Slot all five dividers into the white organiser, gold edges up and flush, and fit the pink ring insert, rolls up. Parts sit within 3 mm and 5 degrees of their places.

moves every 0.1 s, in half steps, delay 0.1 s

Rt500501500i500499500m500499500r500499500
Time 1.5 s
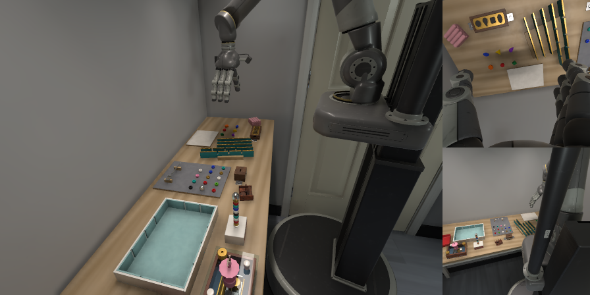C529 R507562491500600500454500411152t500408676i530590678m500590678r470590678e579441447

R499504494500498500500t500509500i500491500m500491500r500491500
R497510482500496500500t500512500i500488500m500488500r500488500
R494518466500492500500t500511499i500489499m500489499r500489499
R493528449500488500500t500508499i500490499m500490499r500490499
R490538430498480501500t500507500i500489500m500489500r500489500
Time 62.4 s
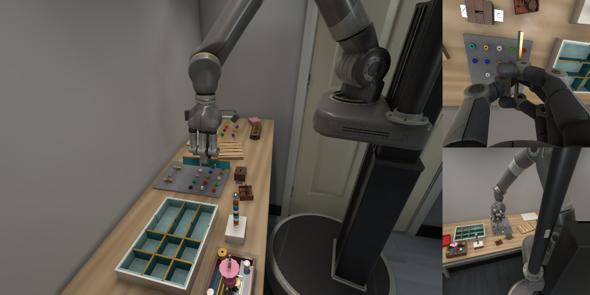C529 R483591394494599491480490402000t500491675i530482648m500513677r470482647e554453422

R463502388499506503500e479530435
R463504388499506503500e478536438
R464510396499504503500e477540440
R469516407499504503500
R475526426
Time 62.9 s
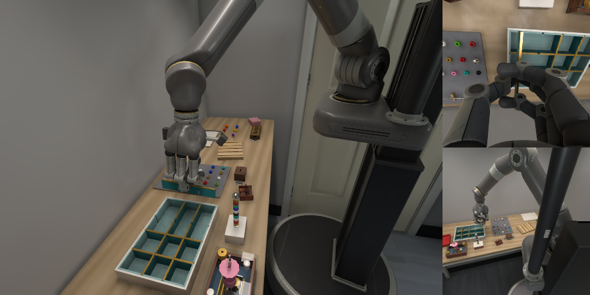C529 R473592363492599492475490404000t500491675i530482648m500513677r470482647e548462405

R483534451
R492534477
R498526496
R501514502
hold
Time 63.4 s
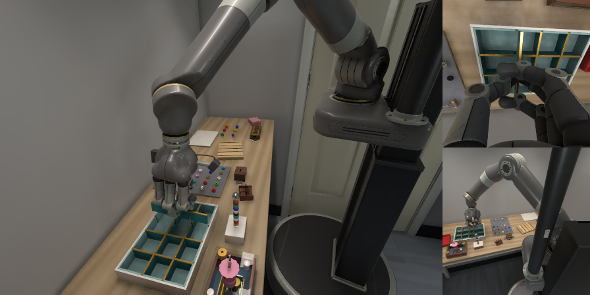C529 R469600351491599492474490404000t500491675i530482648m500513677r470482647e543471397

hold
R501498502
hold
hold
hold
R499504503500498500500
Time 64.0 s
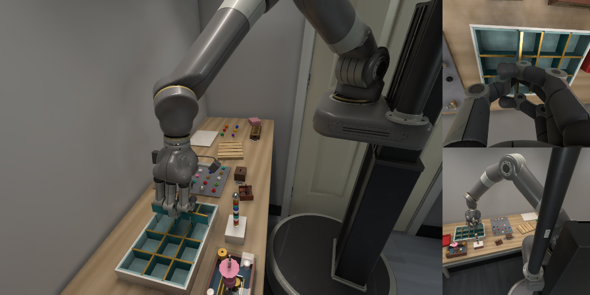C529 R469600351491599492474489404000t500491675i530482648m500513677r470482647e542471397

R499508503502498499500
R499510503
R500510500
R501510502
R501510502
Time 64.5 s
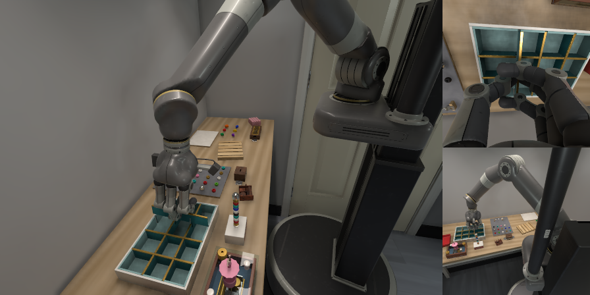C529 R469603351491599492475490404000t500491675i530482648m500513677r470482647e541473396

R503508501499500498500
R504504498498500496500
R502504499497500493500
R498504501496500491500
R498504501497500488500
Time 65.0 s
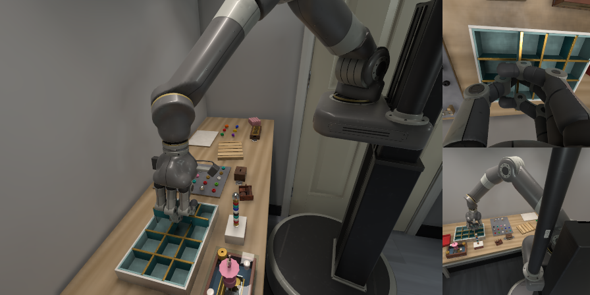C529 R469604351495599491474490404000t500491675i530482648m500513677r470482647e540474397

R498504501498500490500
R500508500498500496500
R502510499500500504500
R504510500
R504510498501500502500
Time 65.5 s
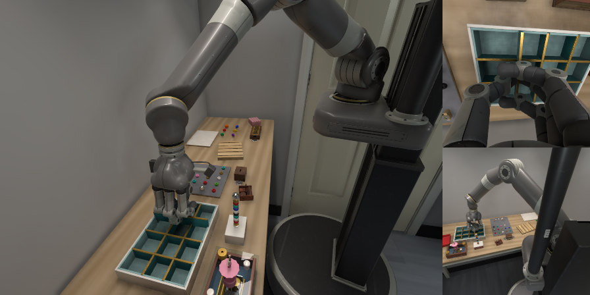C529 R468606351498599490474490404000t500491675i530482648m500513677r470482647e537477399

R502512499
R498512501
R499510503
R501510502
R498512501
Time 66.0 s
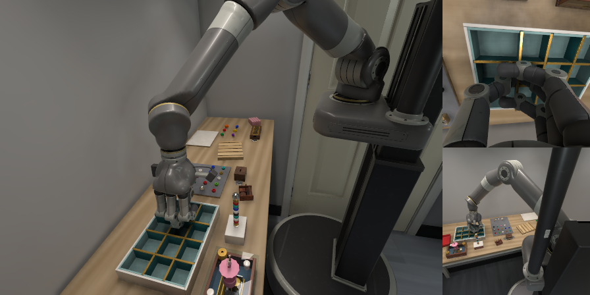C529 R469610351498599490474490404000t500491675i530482648m500513677r470482647e536479398

R498512501
R500508500
R501504502
hold
hold
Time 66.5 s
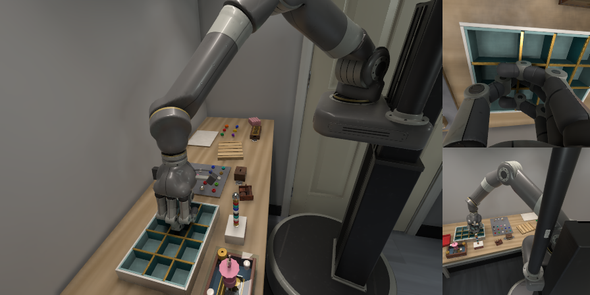C529 R469612351498599490474490404000t500491675i530482648m500513677r470482647e536480397

R500502500t500493500m500502499
Rt500491500m500505500
Rt500492498m500505499
Rt500493500m500506500
Rt500497501m500502501
Rm500499501
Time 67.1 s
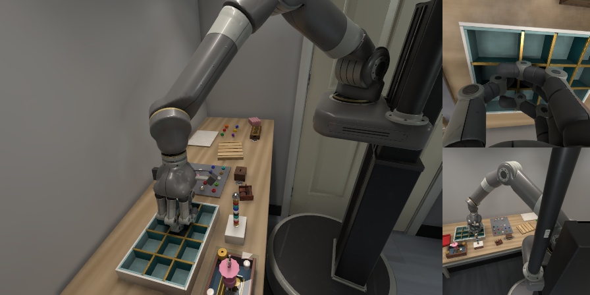C529 R469612351498599490474490404011t500484674i530482648m500518676r470482647e535480397

Rm500497501
Rm500497501
hold
Rt500499500
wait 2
R500488500
